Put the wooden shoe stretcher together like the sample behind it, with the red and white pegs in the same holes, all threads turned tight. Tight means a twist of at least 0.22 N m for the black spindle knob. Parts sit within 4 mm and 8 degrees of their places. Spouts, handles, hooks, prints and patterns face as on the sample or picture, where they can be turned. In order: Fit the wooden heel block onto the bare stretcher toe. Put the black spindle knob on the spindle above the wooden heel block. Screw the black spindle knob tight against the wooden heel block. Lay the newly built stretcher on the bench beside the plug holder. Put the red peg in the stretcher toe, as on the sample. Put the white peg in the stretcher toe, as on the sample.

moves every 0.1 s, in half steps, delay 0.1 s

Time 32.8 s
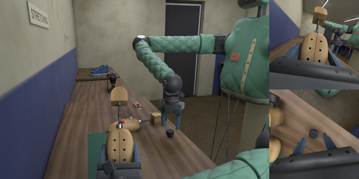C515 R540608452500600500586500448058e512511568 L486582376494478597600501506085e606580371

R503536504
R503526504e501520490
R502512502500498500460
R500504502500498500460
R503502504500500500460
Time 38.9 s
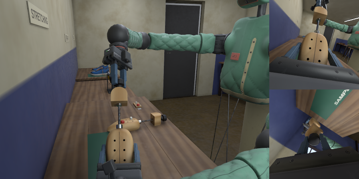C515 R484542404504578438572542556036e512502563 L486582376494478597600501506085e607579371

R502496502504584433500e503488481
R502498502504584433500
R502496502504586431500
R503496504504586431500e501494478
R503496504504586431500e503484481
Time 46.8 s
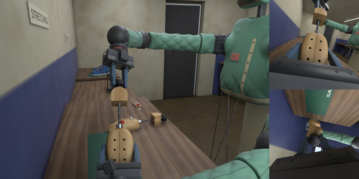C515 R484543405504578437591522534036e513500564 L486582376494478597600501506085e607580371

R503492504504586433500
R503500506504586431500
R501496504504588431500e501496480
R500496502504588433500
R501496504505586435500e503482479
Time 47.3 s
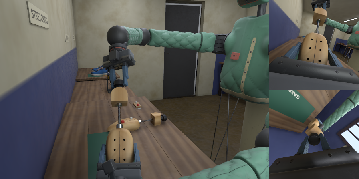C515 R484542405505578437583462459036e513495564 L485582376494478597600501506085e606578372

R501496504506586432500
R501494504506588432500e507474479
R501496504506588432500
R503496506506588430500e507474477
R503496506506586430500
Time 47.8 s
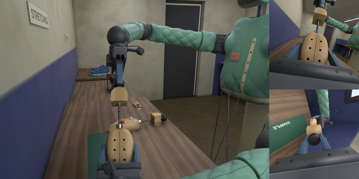C515 R484542405504577436497436423036e515485563 L486582376494478597600501506085e607579371

R501496506508586432500
R501498504508586432500e508478469
R503496504506586430500e509472466
R505496503506586430500
R503496504506584432500e509478468
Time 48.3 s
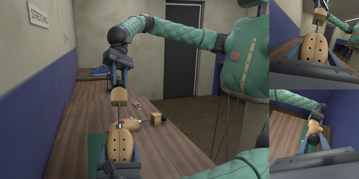C515 R484542405504578437413471459036e518474560 L486582376494478597600501506085e607579371

R503496504504584433500
R501496506505580437512e511478466
R501496504502550461500
hold
R503498504500502498500
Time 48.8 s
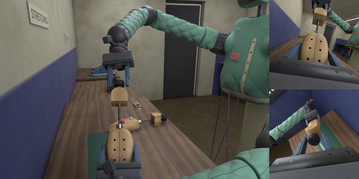C515 R484542405504578437401513510048e521465558 L486582376494478597600501506085e607579371

hold
hold
hold
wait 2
R503496504498466529500
R503496504496432557500e479562495
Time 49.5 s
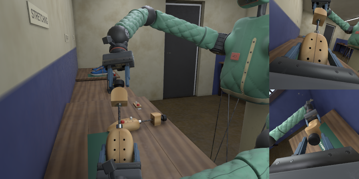C515 R484542405504578437401511507048e520467558 L486582376494478597600501506085e607579371

R501498506496416567500
R503494504496416567500e481566493
R503498504496414569500
R502494502496416567500e484564490
R502496502496416567500
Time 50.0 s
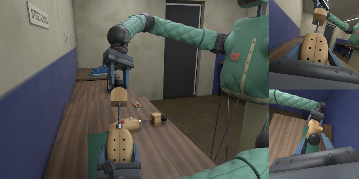C515 R484543406504578438434455440048e516479562 L485582376494478597600501506085e607579371

R502496502496414567500e488562488
R503498504496416567500
R503494504494414570500
R503496504494414570500e490558487
R502496502496416567500
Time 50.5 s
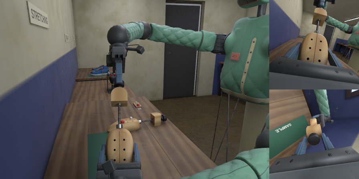C515 R484542405504578437528439426048e514490564 L486582376494478597600501506085e607579371

R502496502496414569500e495544481
R503498504496414569500
R501494504496418567500e495546482
R503498504496416567500e498540484
R503498504496414567500
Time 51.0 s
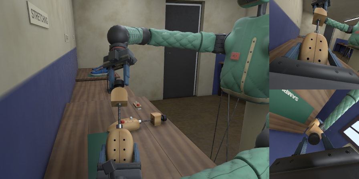C515 R484542405504578438596479480048e513497564 L486582376494478597600501506085e607579371

R502496502496414567500
R502494502494414570500e499536482
R503496504494416570500 Le466480519
R503496504496416569500
R503494504496416569500
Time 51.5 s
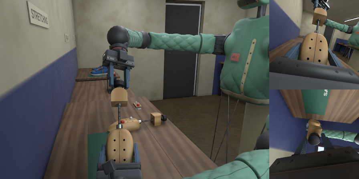C515 R484542405504578437576539553048e512502564 L485582376494478597600501506085e607579371

R503500504496414569500
R500496502496414569500e501532482
R502496502496416567500 Le466482517
R502496502496414569500
R503492504494414568500
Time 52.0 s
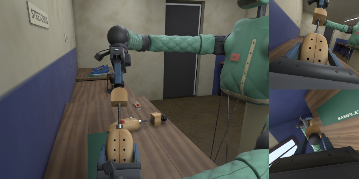C515 R484542405504578438486562577048e512507563 L485582376494478597600501506085e607579371

R503500506496414567500
R501498504496416567500e501524480
R502496502495420565460
R502496502496448543460
R503496504499476518460
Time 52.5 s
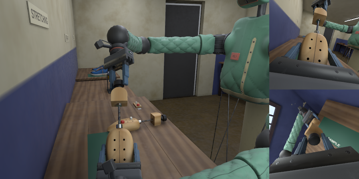C515 R484542405504578438411531534048e512511563 L485582376494478597600501506085e607579371

R503494504499494504460
R503496504500500502490
R503496504500500500490
R501496504500500500490
hold
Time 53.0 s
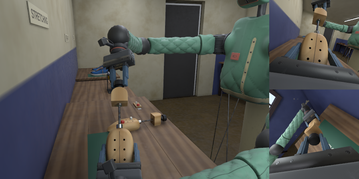C515 R484543405504578438408528529036e512512563 L486582376494478597600501506085e607579371

hold
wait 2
R503494504502534471500e501506482
R503496504502570445500
R503496504505584435500e499498482
R501496504504586433500e502492484
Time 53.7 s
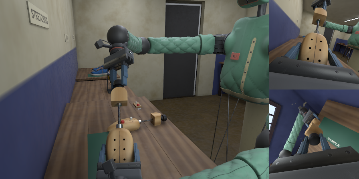C515 R484543405504578437432548555036e512511563 L486582376494478597600501506085e606579371

R501496504506586432500
R503496504506586432500e501496480
R503496504506586430500 Le466480517
R501496504507584434500e501490482
R503500504506586432500 Le468488517
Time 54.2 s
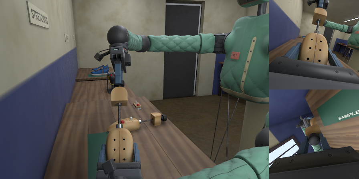C515 R484543405504577437524561576036e512507564 L486582376494478597600501506085e606578372

R503492504506586430500e503482481
R503502504506586428500e503492481 Le470494515
R500490502504584433500
R503494504504584433500e501492482
R503500506504584433500
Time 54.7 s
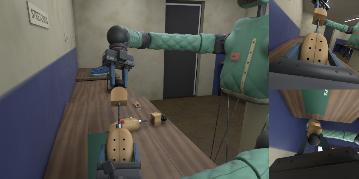C515 R484542405504578437595516526036e512500564 L485582375494478597600501506085e607579371

R501494504504584433500e501492480
R501496504504586433500 Le466480519
R501496504506586432500e503486477
R501498504506588432500
R500492502507588434500e505474477
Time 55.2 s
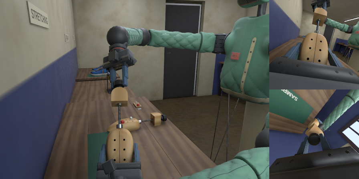C515 R484543405505577437577457454036e513495564 L486582376494478597600501506085e606579371

R503498506507586434500e505476477
R501496506507584434500
R501498506508584434500e506478475
R501498504508586432500
R503498504508586430500e508474471
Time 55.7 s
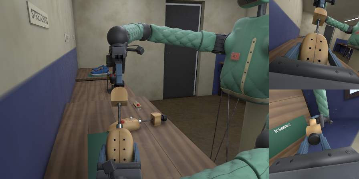C515 R484542405504577436490437423036e515485563 L485582376494478597600501506085e607579371

R503496504506584432500
R503496504508584432500
R503496504506584430500e508478469
R503496504506584430500
R503496504506584430500
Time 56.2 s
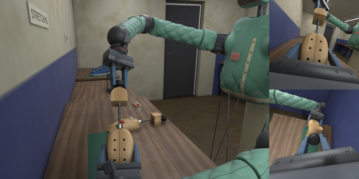C515 R484543405504577437410475464036e518473560 L486582376494478597600501507085e607579371

R503496504505578439512
R503496504502550461500e506492471
R503496504502520486500
hold
hold
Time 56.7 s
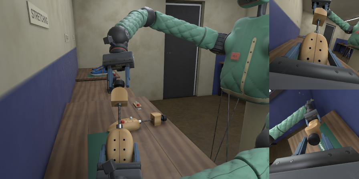C515 R484543405504578438401511508048e520466558 L486582376494478597600501506085e607579371

hold
R501496504498464529500
R503496504496430555500
R501498504496416567500e478576499
R503496504496416567500e483566494
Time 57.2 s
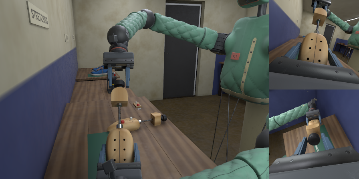C515 R484543405504578438404486476048e518474560 L486582376494478597600501506085e607579371

R503496504494416568500
R503496504494414570500e485566492
R503498504496414567500
R504494501496416567500e490556487
R502498502496416567500
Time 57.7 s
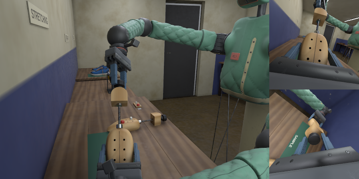C515 R484543405504578438471441424048e515485563 L486582376494478597600501506085e607579371

R502496502496414569500e492554485
R501498504496416567500
R503496504494414570500e494548485
R503496504496416567500
R502494502496416567500e497542482
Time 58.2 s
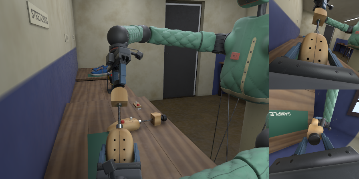C515 R484543405504578438565451443048e513494564 L486582376494478597600501506085e607579371

R502496502496418567500
R503496504496416567500e497542482
R503496504496416567500
R501496504496414567500e497540480
R503498504496416567500
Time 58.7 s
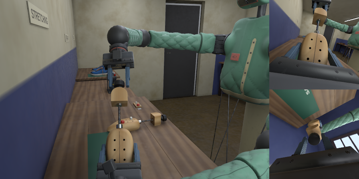C515 R484543405504578438599505512048e512501564 L486582376494478597600501506085e607579371

R503496504494416570500e500530484
R503500504494416568500
R500494502496414569500
R502494502496416567500e499528478
R504496501496416567500 Le464474519
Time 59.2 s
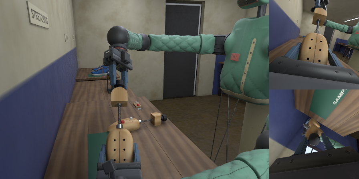C515 R484543405504578438542555572048e512506564 L485582376494478597600501506085e606579371

R503496504496418567500e502526484
R503500504496416567500
R500490502496416567500e501522482
R503498504496416567500e501522482
R503496504494416568500
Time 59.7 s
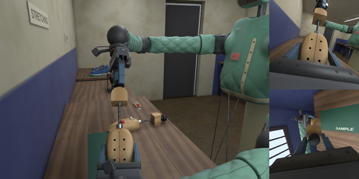C515 R484543405504578438448555566048e512510563 L485582376494478597600501506085e607579371

R503498504495420563460
R501496504498450541460e501514478
R500496502499478518460
R503494504499494506490
R503496504500500502490
